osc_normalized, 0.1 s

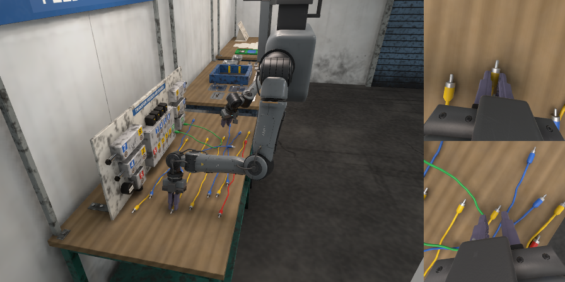R 311 -264 114, 30 -36 -88, -76 -65 0, 26. L 421 385 16, 0 37 -93, 100 0 0, 14. Base. Camera 37 1250 871, 20 -85 -49, -97 -22 -2

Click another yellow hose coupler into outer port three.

[0.019, 0.056, 0.000, 0.000, 0.000, -0.014, 0.44, -0.007, 0.031, 0.036, 0.000, 0.000, 0.000, 1.00, 0.000, 0.000, 0.000]
